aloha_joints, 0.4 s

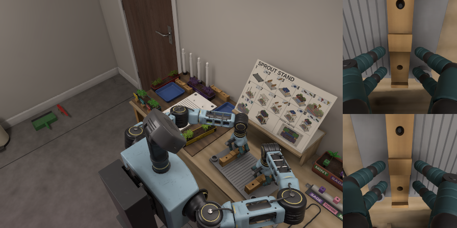R joints 92 37 -106 90 91 -74 -31, 507 -158 63, 0 1 -100, 9 100 1, 41, tips 19 -29 131, 19 29 131, -19 29 131, -19 -29 131. L joints 76 12 -82 65 77 -89 -43, 541 36 67, -2 -1 -100, 10 99 -1, 42, tips 19 29 130, 19 -29 131, -19 -29 131, -19 29 131. Torso joints 639. Base. Camera -199 -516 1254, 38 60 -70, 78 -61 -10
[1.323, 0.204, -1.435, 1.137, 1.336, -1.546, -0.752, 0.38, 0.019, 0.029, 0.130, 0.019, -0.029, 0.131, -0.019, -0.029, 0.131, -0.019, 0.029, 0.131, 1.597, 0.640, -1.855, 1.577, 1.596, -1.292, -0.548, 0.37, 0.019, -0.029, 0.131, 0.019, 0.029, 0.131, -0.019, 0.029, 0.131, -0.019, -0.029, 0.131, 0.639, 0.000, 0.000, 0.000]

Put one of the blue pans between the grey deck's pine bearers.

[1.382, 0.366, -1.397, 1.308, 1.394, -1.624, -0.604, 0.26, 0.019, 0.022, 0.131, 0.019, -0.021, 0.131, -0.019, -0.022, 0.131, -0.019, 0.022, 0.131, 1.688, 0.666, -1.796, 1.613, 1.662, -1.405, -0.549, 0.37, 0.019, -0.028, 0.131, 0.019, 0.029, 0.131, -0.019, 0.029, 0.131, -0.019, -0.030, 0.131, 0.641, 0.000, 0.000, 0.000]
